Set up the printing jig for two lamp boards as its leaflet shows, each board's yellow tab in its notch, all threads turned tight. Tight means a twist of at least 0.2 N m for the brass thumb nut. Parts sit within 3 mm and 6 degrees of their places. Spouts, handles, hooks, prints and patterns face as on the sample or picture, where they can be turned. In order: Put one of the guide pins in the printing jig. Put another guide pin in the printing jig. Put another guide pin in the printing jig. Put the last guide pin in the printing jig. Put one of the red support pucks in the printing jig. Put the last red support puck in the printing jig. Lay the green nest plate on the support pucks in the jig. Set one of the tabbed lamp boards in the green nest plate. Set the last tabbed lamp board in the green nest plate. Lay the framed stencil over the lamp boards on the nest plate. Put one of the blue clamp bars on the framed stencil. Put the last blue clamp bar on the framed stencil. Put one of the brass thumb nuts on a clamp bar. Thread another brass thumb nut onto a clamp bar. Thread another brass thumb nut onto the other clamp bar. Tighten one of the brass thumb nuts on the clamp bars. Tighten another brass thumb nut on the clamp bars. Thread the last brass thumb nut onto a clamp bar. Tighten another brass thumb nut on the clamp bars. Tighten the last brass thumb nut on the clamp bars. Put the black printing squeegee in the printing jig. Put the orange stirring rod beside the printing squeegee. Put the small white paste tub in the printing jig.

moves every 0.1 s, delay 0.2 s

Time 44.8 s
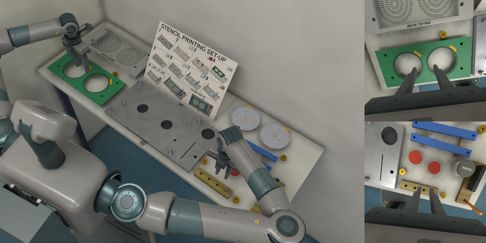C556 R542818397500600501585501447027e567746314 L383816538500600500579500438056e310746495

R503499492
L499499500
hold
hold
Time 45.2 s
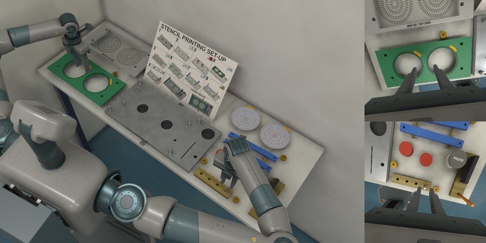C556 R545818391500600500584500446027e566747308 L383817538500600500579500438056e310746495

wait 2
R498499500
L498499499
R498499500
hold
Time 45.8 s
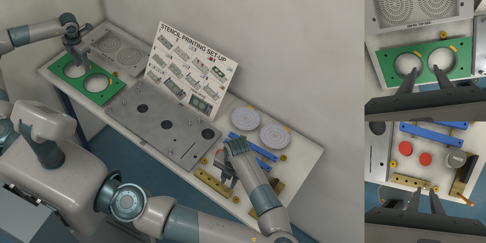C556 R544818391500600500584500446027e566747309 L383816538500600500579500438056e310746495

hold
hold
R499504500
R499510500501501500500
R499520499
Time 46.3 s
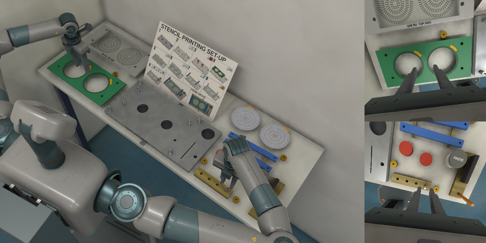C556 R544818391500600500584500446027e566747309 L383816538500600500579500438056e310746494

R499527499
R499526499
R499520500
R499512499 L500500500
